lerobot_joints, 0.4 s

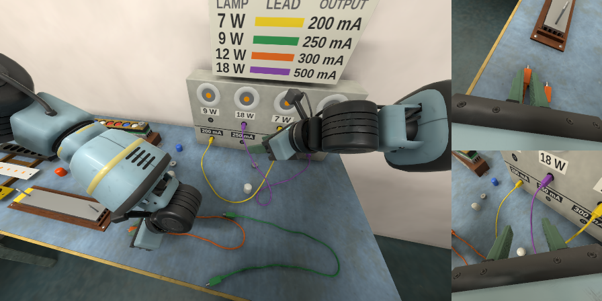R joints 137 49 -105 127 61 -47 -127, 521 -93 168, 55 48 -68, 65 -76 0, 52. L joints 139 14 -134 127 93 -93 14, 347 239 20, 2 73 -69, 100 -3 0, 12. Torso joints 358. Base. Head 0 46. Camera 212 0 460, 70 0 -72, 0 -100 0
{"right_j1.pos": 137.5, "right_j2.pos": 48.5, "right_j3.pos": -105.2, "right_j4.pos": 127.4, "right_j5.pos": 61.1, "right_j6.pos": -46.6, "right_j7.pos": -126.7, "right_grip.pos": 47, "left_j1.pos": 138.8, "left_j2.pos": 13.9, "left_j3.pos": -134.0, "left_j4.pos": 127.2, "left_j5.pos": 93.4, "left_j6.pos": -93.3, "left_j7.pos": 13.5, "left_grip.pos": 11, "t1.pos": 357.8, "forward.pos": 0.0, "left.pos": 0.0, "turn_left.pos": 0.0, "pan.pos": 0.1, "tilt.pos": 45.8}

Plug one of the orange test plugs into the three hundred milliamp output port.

{"right_j1.pos": 133.7, "right_j2.pos": 38.2, "right_j3.pos": -105.3, "right_j4.pos": 126.7, "right_j5.pos": 57.2, "right_j6.pos": -42.8, "right_j7.pos": -126.4, "right_grip.pos": 50, "left_j1.pos": 148.2, "left_j2.pos": 17.9, "left_j3.pos": -131.0, "left_j4.pos": 130.9, "left_j5.pos": 96.0, "left_j6.pos": -95.9, "left_j7.pos": 4.6, "left_grip.pos": 0, "t1.pos": 357.6, "forward.pos": 0.0, "left.pos": 0.1, "turn_left.pos": 0.0, "pan.pos": 0.1, "tilt.pos": 45.7}
